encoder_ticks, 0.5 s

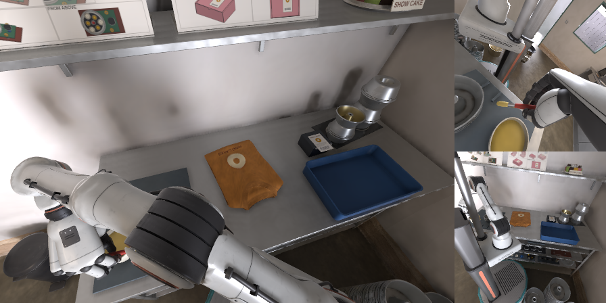R joints -93 46 66 -115 -122 78, -36 557 1019, -1 -1 -100, -59 -81 1, 7, tips 21 50 176, 33 79 178, 9 78 178, -14 59 80, -31 59 72. Torso joints 583. Base. Head 26 50. Camera 8 194 1645, 58 28 -77, 44 -90 0
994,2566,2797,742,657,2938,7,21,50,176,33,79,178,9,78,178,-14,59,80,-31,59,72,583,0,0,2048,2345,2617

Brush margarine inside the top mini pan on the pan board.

1013,2534,2781,710,795,2726,0,23,75,167,31,67,173,8,67,172,-14,61,79,-30,59,72,583,0,0,2048,2345,2617
